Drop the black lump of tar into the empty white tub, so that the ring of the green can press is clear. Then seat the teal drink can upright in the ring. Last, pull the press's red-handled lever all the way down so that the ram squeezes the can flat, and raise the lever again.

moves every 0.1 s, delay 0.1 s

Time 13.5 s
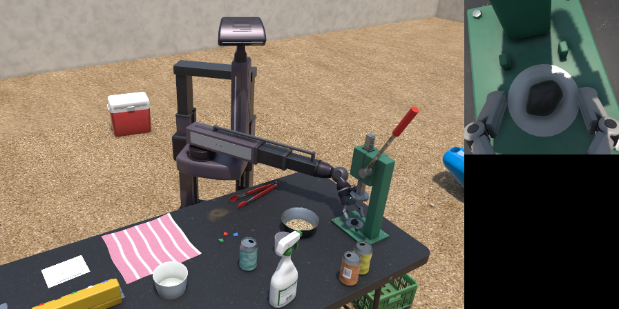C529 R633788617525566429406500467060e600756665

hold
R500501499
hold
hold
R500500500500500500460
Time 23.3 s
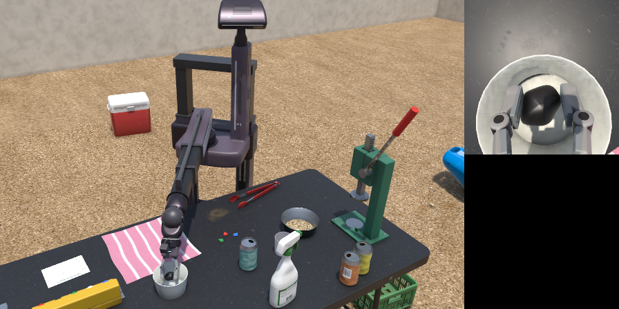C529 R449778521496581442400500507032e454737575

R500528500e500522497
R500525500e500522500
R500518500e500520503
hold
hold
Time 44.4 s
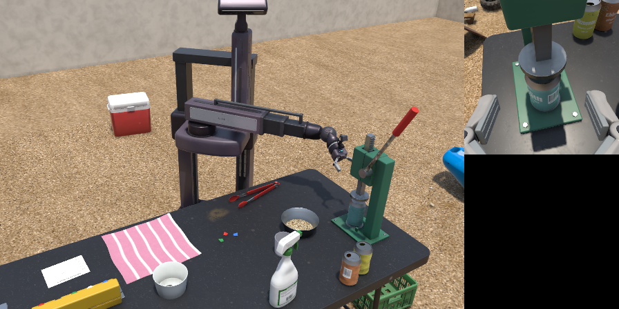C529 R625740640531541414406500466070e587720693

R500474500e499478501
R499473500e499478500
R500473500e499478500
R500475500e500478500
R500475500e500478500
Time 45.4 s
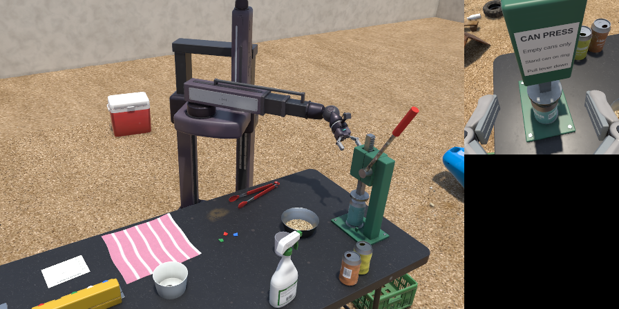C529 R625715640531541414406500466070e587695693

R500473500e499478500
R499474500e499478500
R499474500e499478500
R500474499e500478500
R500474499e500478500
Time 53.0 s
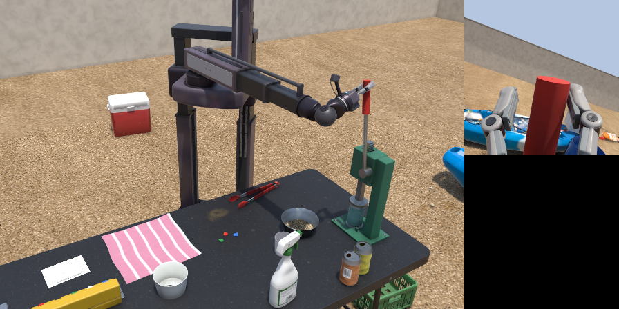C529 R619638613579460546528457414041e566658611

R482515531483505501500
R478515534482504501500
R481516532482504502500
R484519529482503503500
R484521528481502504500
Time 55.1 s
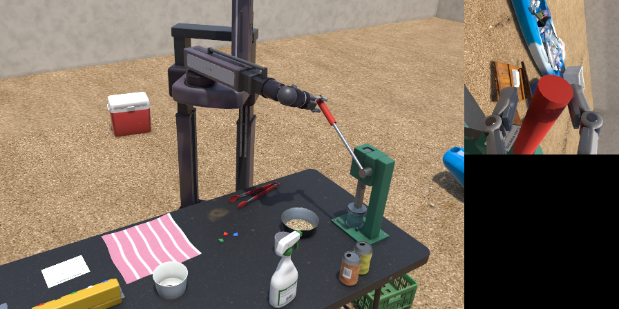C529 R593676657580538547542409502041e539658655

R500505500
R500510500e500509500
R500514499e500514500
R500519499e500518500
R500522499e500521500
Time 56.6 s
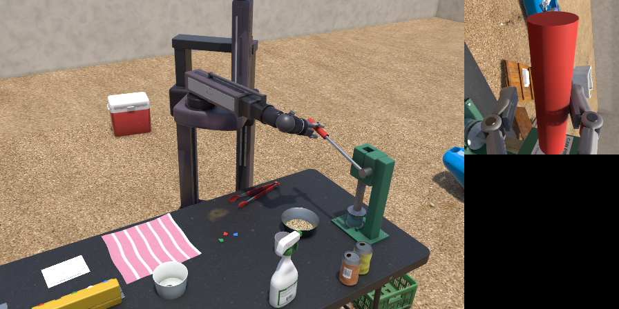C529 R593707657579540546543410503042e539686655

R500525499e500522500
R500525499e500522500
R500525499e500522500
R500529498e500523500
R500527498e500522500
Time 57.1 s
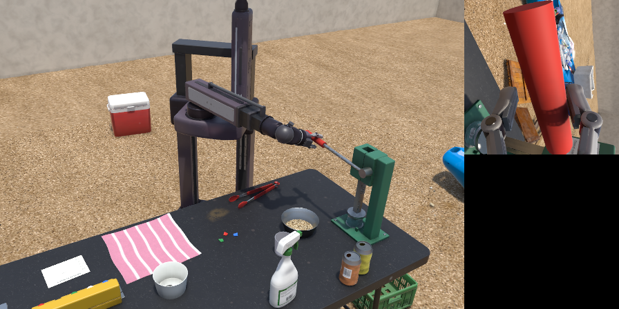C529 R593719657579540546543410503042e539699655

R499525499e500522500
R499525499e499522500
R499525499e500522500
R499528499e500522500
R500526499e500522500
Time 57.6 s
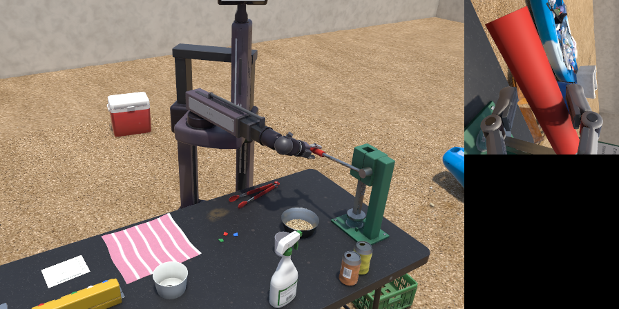C529 R593732657579540546543410503042e539711655

R499525500e500522500
R499525500e499522500
R499523500e499522500
R499519500e499522500
R500516500e499517500
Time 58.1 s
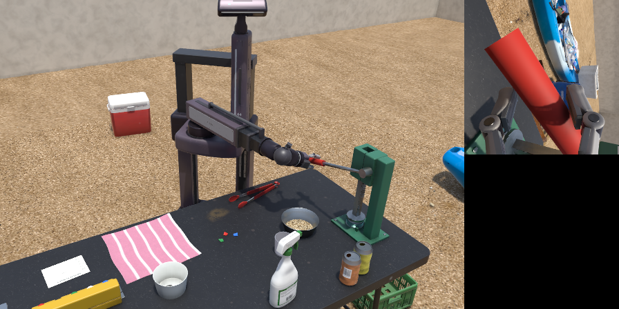C529 R593744657580539546543410503042e539723655

R499509500e499510500
hold
hold
hold
hold
hold
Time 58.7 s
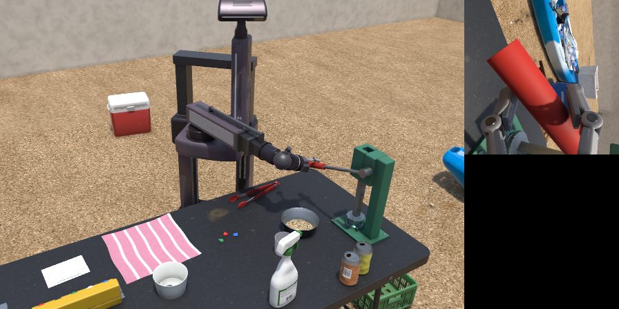C529 R593747657580538546542409502042e539728655

hold
R500501500
R500502500
R500503500
R500504500
R500504500
R500506499
R500500499e500499500
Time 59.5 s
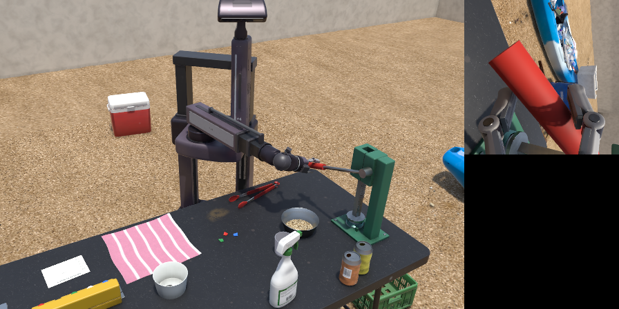C529 R593748657580537546541409502044e539730655

R500499499500500501500
hold
hold
hold
R500500499
R500497499e500496500
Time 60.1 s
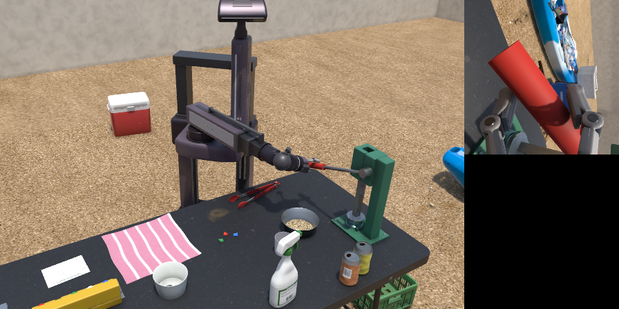C529 R593748657580538546541409502042e539729655

R500492499e500492500
R500487499e500487500
R500483499e500483500
R500479499e500480500
R500475499e500478499
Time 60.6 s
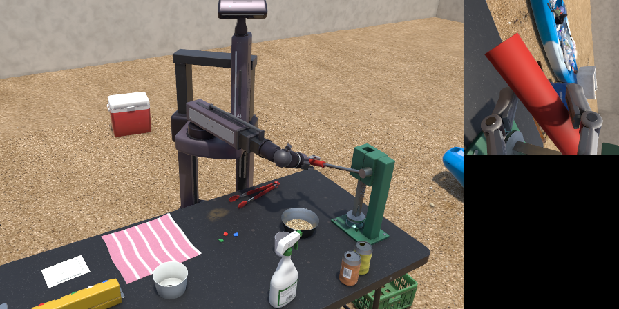C529 R593743657580538547542409502041e539724655

R500472499e499477499
R500471498e499478499
R500472498e500478499
R500474499e500478499
R500474499e500478500
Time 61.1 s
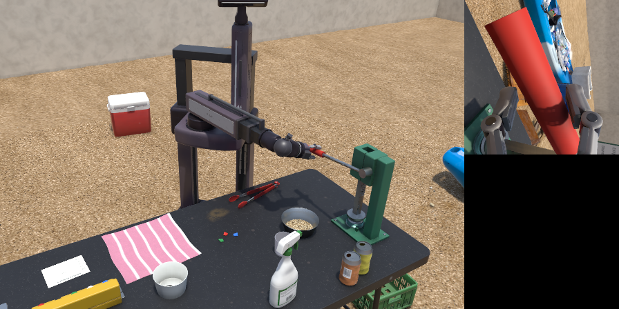C529 R593730657581536547540408501041e539712655

R500474499e500478499
R501474499e500478499
R500474499e500478500
R500474500e500478500
R500474500e500478500
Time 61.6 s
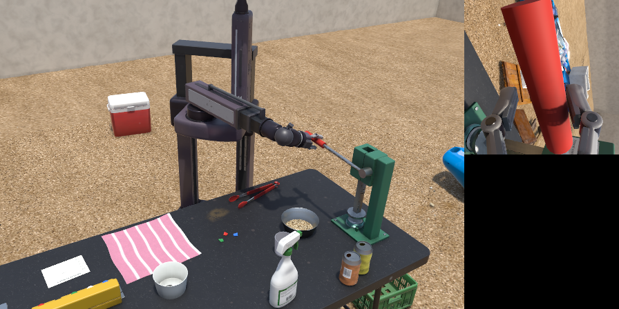C529 R593717657581536547540408501042e539699654

R500474500e500478500
R499474500e499478500
R499474501e499478501
R499474501e499478501
R499473500e499478500
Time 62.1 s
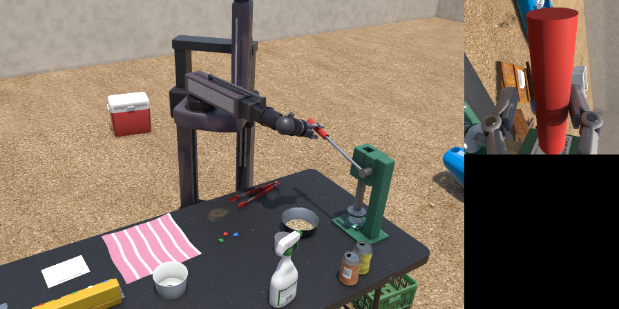C529 R593705657581536547540408501041e539687654

R500474500e500478500
R499474500e500478500
R499474500e499478500
R499474500e499478500
R500474500e500478500
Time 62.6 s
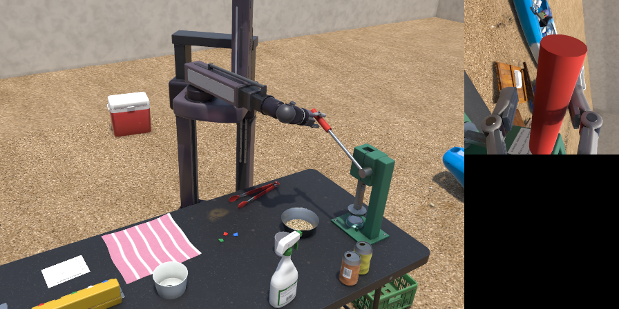C529 R593692657581536547540408501041e539675654

R499475501e500478501
R499475501e499478501
R499477500e500478501
R499481500e501479500
R499487500e500485501
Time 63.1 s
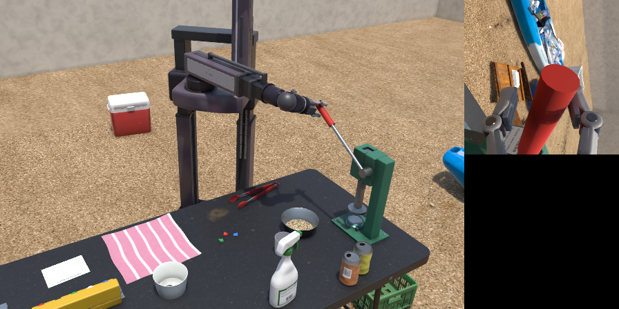C529 R593680657580537547541409501041e539662654

R500492500e500492500
R500497500
hold
hold
R503491494507502497500
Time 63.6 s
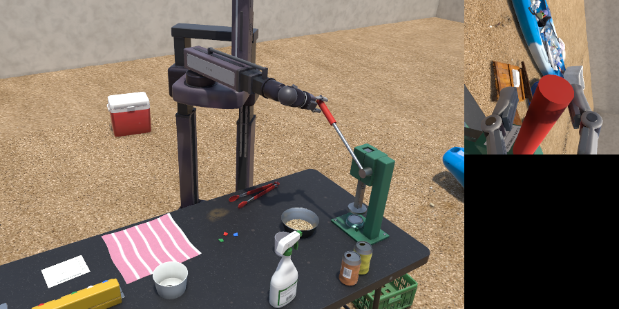C529 R593676657580538547542409502041e539658655

R507481488514503495500
R510475483519504493500
R511471479522504492500
R513468476524503492500
R514467474525502492500
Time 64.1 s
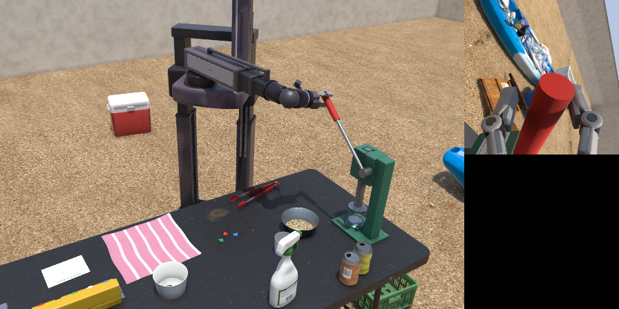C529 R597667651585518549533408477041e541658647

R516467471526501493500
R518468468526500493500
R520469465526498494500
R522470462526497494500
R523472459525496496500
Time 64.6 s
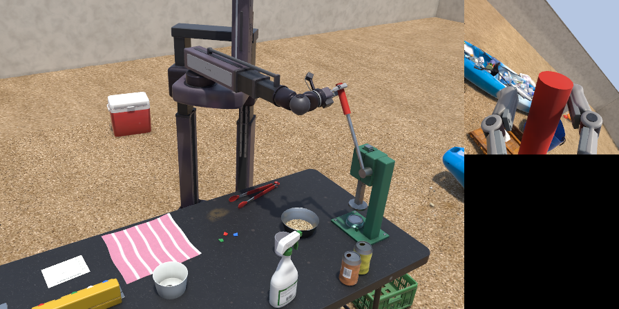C529 R606650635586485549523425438041e550658632

R524475457525494497500
R525479455524493499500
R526483454523493501500
R526487454522492503500
R527491454521491505500
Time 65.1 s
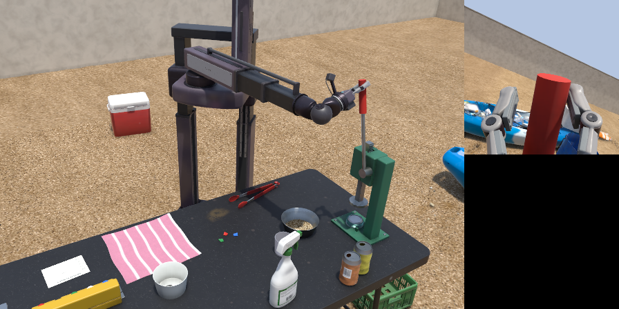C529 R619639612580461546529458414041e566658611

R527495453520490508500
R527499453519490511500
R527502453518490513500
R527506454517490515500
R525509457515491516500
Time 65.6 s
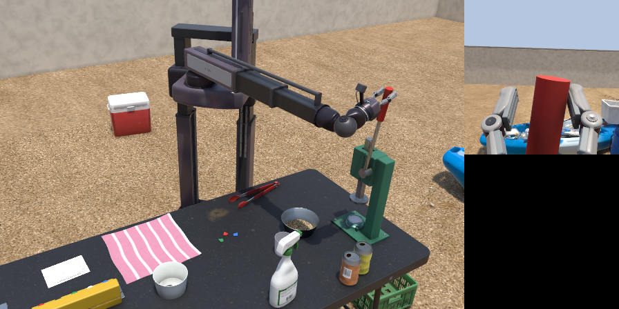C529 R633637587578457545548496412041e581658587

R523511462512493516500
R518511469509495514500
R514510476507496512500
R511509482505497510500
R509507486503498508500
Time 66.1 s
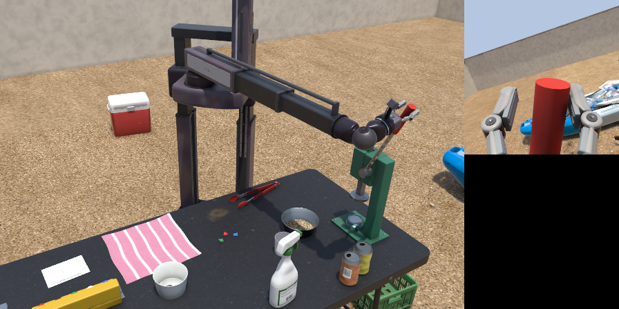C529 R644642568582468547556527422041e590658567

R505504492502499505500
hold
hold
hold
R491500495499500500529
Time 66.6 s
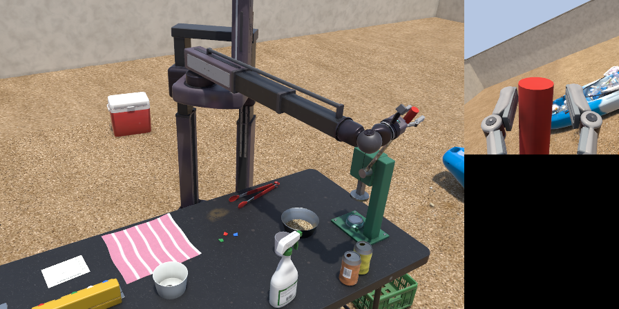C529 R646645564583472548555534424041e592658563

R481500489
R472499484
R468499481
R467500481
R469500481
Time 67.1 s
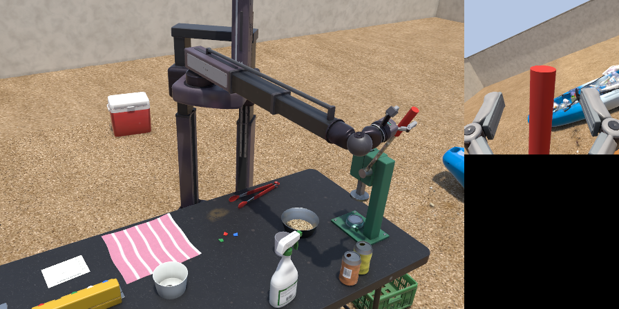C529 R636644559583473548555534424069e583658558

R473500484
R477500486
R487500492
R495500497
hold
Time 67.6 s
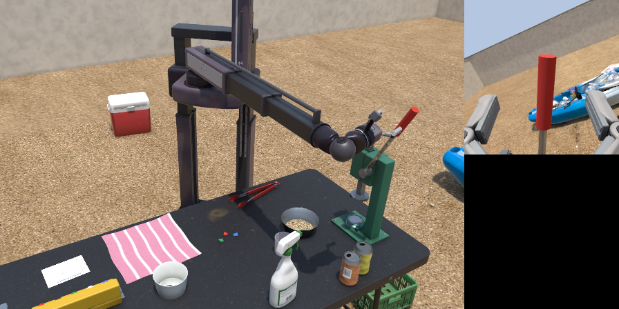C529 R622645551583473548555534423070e571658550

hold
hold
hold
hold
hold
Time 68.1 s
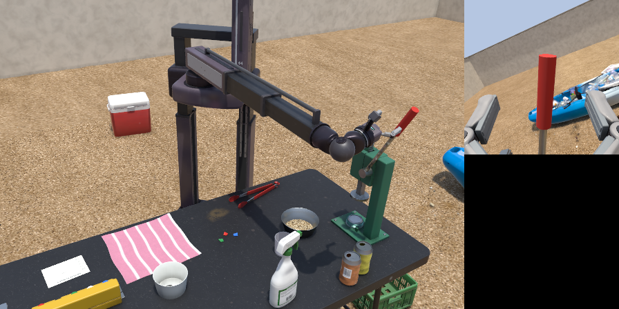C529 R622645551583473548555534423070e571658550

hold
hold
hold
hold
hold
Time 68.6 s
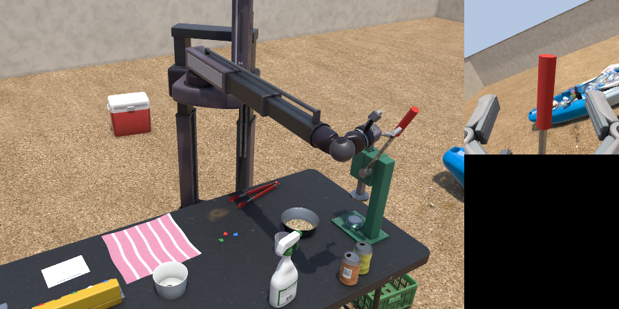C529 R622645551583473548555534423070e571658550

done
